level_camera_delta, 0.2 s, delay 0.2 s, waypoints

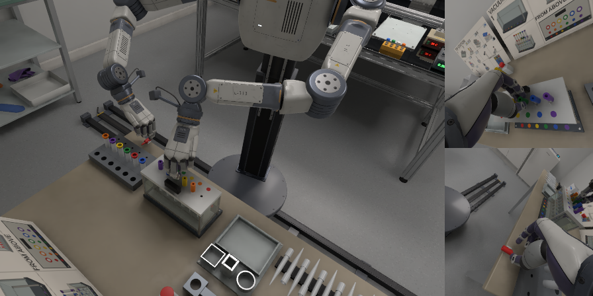R -204 749 793, 0 100 0, 83 0 -56, 13, tips 15 27 125, 15 67 126, 6 43 74, -10 41 66, -22 39 59. L -68 636 539, 2 100 -4, 26 3 97, 4, tips 15 -37 124, 24 -56 125, 6 -56 125, -10 -43 56, -22 -42 51. Camera 1593, 6 71 70, 100 -9 0

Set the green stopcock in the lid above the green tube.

R500499499500500500500t500499500i500500500m500500499r500500499l500500500 L500505500500500500496t501489496i498504499m500505498r500500500l501502502
